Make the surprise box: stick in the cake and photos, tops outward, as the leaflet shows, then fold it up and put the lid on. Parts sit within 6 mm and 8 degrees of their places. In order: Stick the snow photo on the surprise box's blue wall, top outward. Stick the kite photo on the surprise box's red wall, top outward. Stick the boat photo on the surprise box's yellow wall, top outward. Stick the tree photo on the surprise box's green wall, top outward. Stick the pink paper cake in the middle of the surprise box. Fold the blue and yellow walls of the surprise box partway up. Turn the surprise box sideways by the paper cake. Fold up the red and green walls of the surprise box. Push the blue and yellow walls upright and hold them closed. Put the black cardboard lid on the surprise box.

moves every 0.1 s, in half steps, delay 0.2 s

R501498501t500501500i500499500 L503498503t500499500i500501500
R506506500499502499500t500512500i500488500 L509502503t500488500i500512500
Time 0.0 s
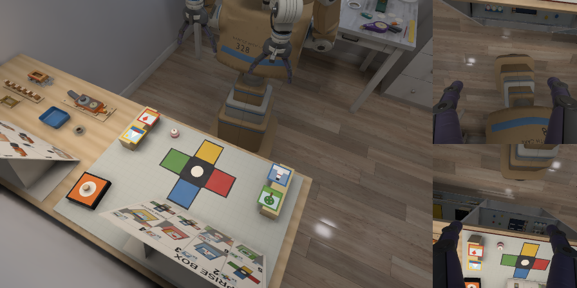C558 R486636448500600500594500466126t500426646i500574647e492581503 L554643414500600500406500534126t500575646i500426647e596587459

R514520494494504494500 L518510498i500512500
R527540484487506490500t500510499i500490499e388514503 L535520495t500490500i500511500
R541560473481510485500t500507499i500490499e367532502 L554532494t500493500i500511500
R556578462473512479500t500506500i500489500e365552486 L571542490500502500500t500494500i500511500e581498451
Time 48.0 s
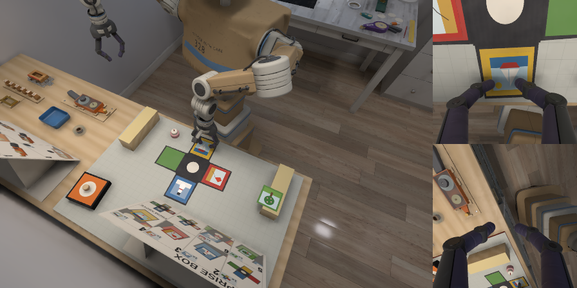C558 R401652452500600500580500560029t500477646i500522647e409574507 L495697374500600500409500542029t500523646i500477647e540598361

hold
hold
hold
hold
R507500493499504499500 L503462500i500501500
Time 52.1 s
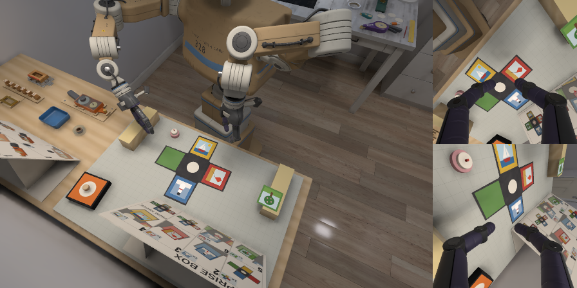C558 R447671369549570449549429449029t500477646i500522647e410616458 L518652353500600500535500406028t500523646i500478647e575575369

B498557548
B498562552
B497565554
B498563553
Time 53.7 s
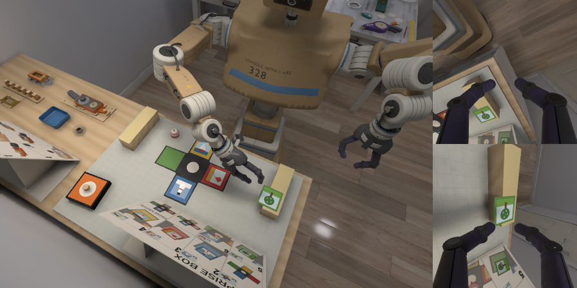C558 R535671322563571469563429468029t500477646i500522647e468616396 L608652331500600500564500423028t500523646i500478647e652575364

R497500503
R494516506
R493534507500502500500
R501544501
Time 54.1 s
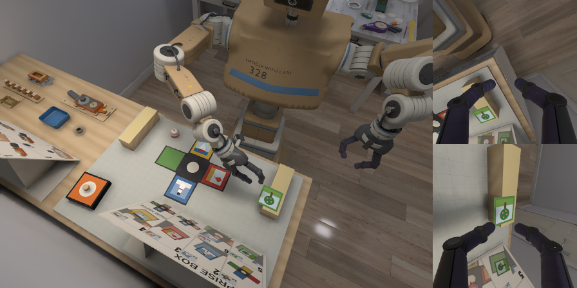C558 R535671321563571468563429468029t500477646i500522647e468617396 L608652330500600500564500423028t500523646i500478647e652575364

R518544493
R534544485
R542542482
R539532485
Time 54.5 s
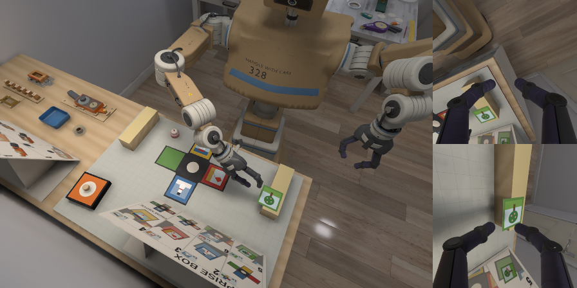C558 R537681320563571468563429467029t500477646i500522647e471623394 L608652330500600500564500423028t500523646i500478647e652575364

R528520488t500505500i500494500
R514508494
R507500498t500505500i500494500
R503494503t500505500i500494500
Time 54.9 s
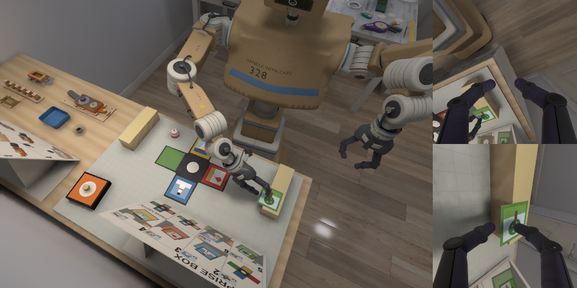C558 R544687317563571468563430467024t500480646i500520647e479626391 L608652330500600500564500423028t500523646i500478647e652575364

R500494503t500505500i500494500
R500494503t500505500i500494500
Rt500505500i500494500
Rt500505500i500494500
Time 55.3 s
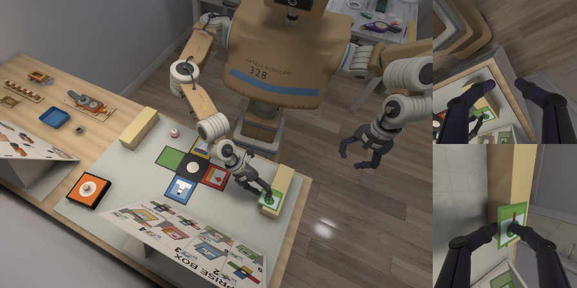C558 R545687316563571468563430467010t500486646i500513647e479626391 L608652330500600500564500423028t500523646i500478647e652575364

Rt500506500i500494500
Rt500506500i500499499
R499494504t500502499i500494497
R504482501t500504497i500489495
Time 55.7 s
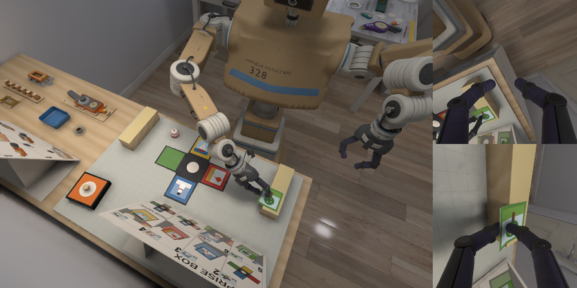C558 R545687316563571468563429468001t500491646i500509648e479626391 L608652330500600500564500423028t500523646i500478647e652575364

R507466498t500505496i500487494
R510452498t500507497i500490496
R511446500
R501444504
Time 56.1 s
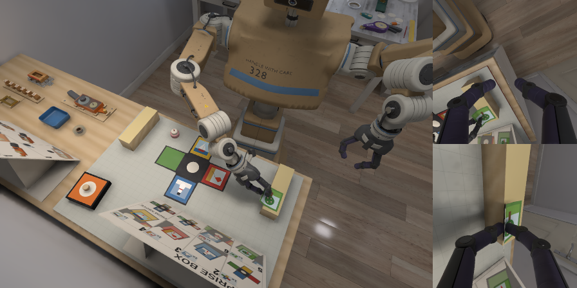C558 R546684316563571468563429468000t500492646i500506646e480624391 L608652330500600500564500423028t500523646i500478647e652575364

R486448509t500506497
R472456517
R462468522
R451484528504506501500
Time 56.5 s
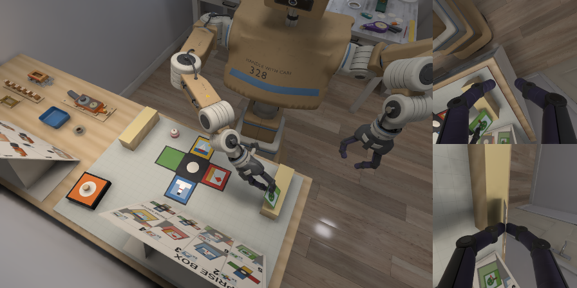C558 R546673316563571468563430467000t500493646i500506646e480618391 L608652330500600500564500423028t500523646i500478647e652575364

R438494532509512503500e449484523
R419504541517524505500e447484529
R403508548524536510500
R389510554530548512500
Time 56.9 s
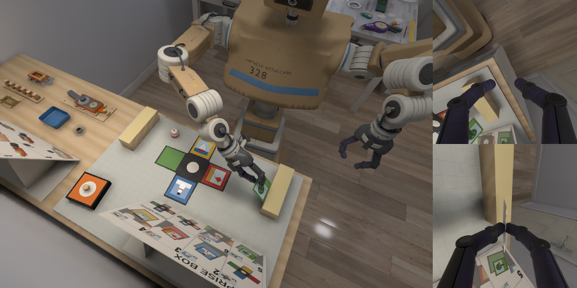C558 R534669322559573467562432460000t500493645i500506646e466614397 L608652330500600500564500423028t500523646i500478647e652575364

R378512560531556514500
R369516563533566515500
R364518563530572515500e454482545
R364518563526576517500e461480543
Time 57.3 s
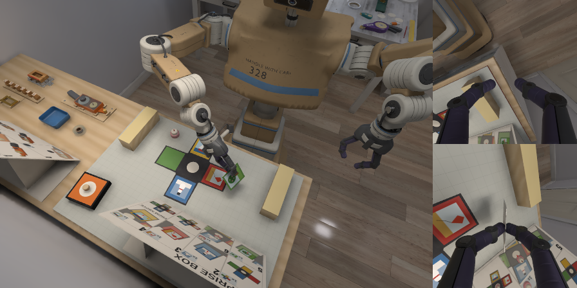C558 R514672331544583465549445432000t500493645i500506646e456612404 L608652330500600500564500423028t500523646i500478647e652575364

R367518563519578518500e465476544
R376518558512574517500e474472541
R385516553507572515500e478476537
R402512547502562513500e483482531
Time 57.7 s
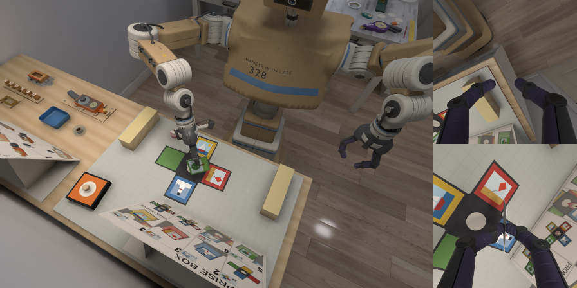C558 R482677346512593464504464407000t500493645i500506646e445607418 L608652331500600500564500423028t500523646i500478647e652575364

R420510539500552511500e489486523
R441508529497538509500e495490514
R463504518497524506500
R482500510499512504500
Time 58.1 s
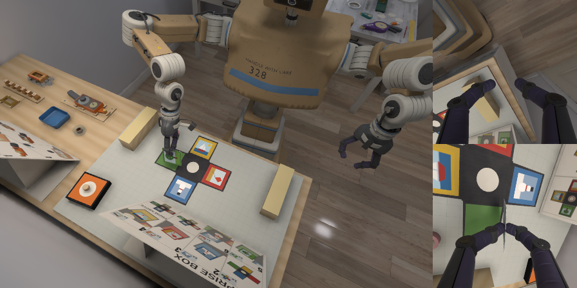C558 R463680354491593465471464411000t500493645i500506646e442604423 L608652331500600500564500423028t500523646i500478647e652575364

R496498504
hold
hold
hold
